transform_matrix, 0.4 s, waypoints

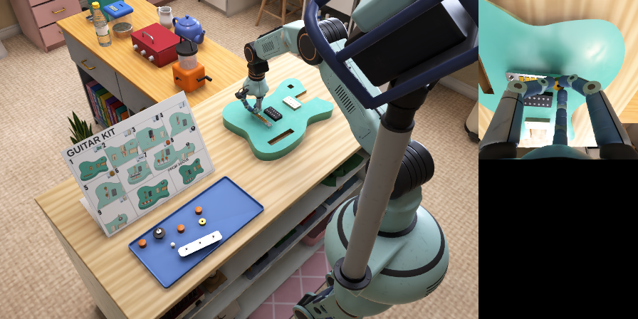R 611 -123 79, 2 0 -100, 89 -45 2, 13, tips 0 -15 144, 11 2 145, -11 14 145. Base. Camera -225 743 1105, 49 -47 -74, -68 -73 1
matrix: 0.446 0.895 0.020 0.611 0.895 -0.446 0.002 -0.123 0.011 0.017 -1.000 0.079; gripper: 0.013; thumb: 0.000 -0.015 0.144; index: 0.011 0.002 0.145; middle: -0.011 0.014 0.145
base: 0.000 0.000 0.000

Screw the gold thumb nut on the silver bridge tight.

matrix: 0.885 0.465 0.005 0.607 0.465 -0.885 -0.001 -0.124 0.004 0.003 -1.000 0.074; gripper: 0.000; thumb: 0.000 -0.010 0.142; index: -0.002 -0.001 0.139; middle: -0.004 0.002 0.140
